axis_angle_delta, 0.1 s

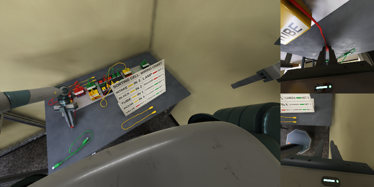R 227 -583 1147, 25 2 -97, 8 -100 0, 28. L 439 400 817, -65 15 -74, -22 -97 0, 13. Base. Head -19 58. Camera 118 -23 1526, 49 -17 -85, -33 -95 0

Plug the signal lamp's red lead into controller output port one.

right position: 0.0 0.0 0.0
left position: 0.0 0.1 0.0; gripper: 0.0
base: 0.0 0.0 0.0
